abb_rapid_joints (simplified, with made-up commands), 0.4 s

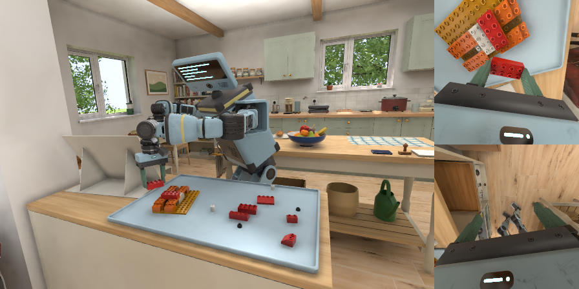R joints 136 69 -100 124 -81 93 -91, 408 -321 144, -1 0 -100, -57 -82 1, 110. L joints 118 50 -88 80 -91 91 -52, 586 366 95, 1 1 -100, 99 16 1, 63. Torso joints 395. Base. Camera 712 1222 407, -42 -89 -21, -90 44 -5
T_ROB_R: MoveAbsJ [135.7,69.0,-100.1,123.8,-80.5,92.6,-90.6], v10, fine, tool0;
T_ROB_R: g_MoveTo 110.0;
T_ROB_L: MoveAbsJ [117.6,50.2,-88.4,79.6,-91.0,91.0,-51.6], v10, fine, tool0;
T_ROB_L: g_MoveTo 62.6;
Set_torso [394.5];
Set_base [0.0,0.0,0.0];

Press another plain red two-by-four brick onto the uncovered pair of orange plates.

T_ROB_R: MoveAbsJ [135.7,69.0,-100.1,123.7,-80.6,92.6,-90.6], v10, fine, tool0;
T_ROB_L: MoveAbsJ [114.9,61.2,-87.6,100.0,-91.6,89.9,-81.0], v300, fine, tool0;
T_ROB_L: g_MoveTo 52.7;
Set_base [-0.1,0.0,0.0];
